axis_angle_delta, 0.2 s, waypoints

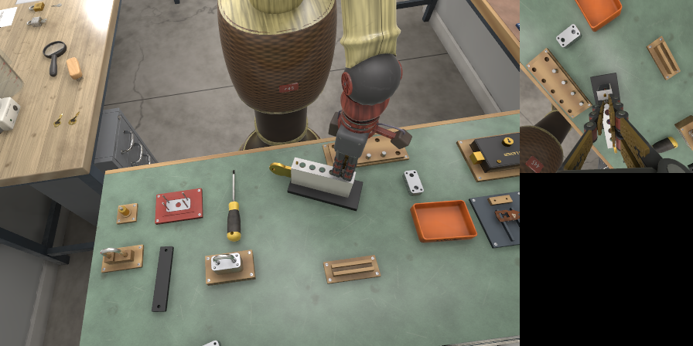R 569 58 120, 0 0 -100, 82 -57 0, 9. Base. Camera 902 -130 753, -50 0 -87, 15 98 -9

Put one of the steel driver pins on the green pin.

position: -0.1 0.0 -0.7; gripper: 0.0
base: 0.0 0.0 0.0
